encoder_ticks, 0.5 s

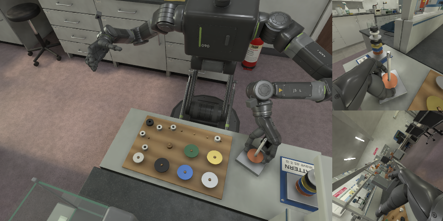R joints -25 40 61 133 111 -33 58, 377 -380 1045, 54 83 15, 83 -55 2, 96, tips 15 -12 123, 21 106 124, 4 106 125, -13 107 122, -28 104 102. L joints 81 51 -78 126 29 -99 140, 538 216 840, 50 -26 -83, -48 -88 -2, 32, tips 14 -14 125, 15 -79 125, 6 -45 65, -10 -42 57, -22 -41 52. Torso joints 171. Base. Camera 925 40 1513, -58 -21 -78, -28 96 -5
1760,2504,2737,3561,3306,1672,2704,96,15,-12,123,21,106,124,4,106,125,-13,107,122,-28,104,102,2969,2627,1162,3477,2374,923,3636,32,14,-14,125,15,-79,125,6,-45,65,-10,-42,57,-22,-41,52,171,0,0,2048

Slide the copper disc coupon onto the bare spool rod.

1760,2503,2735,3560,3306,1672,2703,96,15,-12,123,21,106,124,4,106,125,-13,107,122,-28,104,102,2975,2628,1147,3474,2372,931,3644,42,14,-8,125,15,-85,125,6,-44,68,-10,-42,59,-22,-41,53,172,0,0,2048
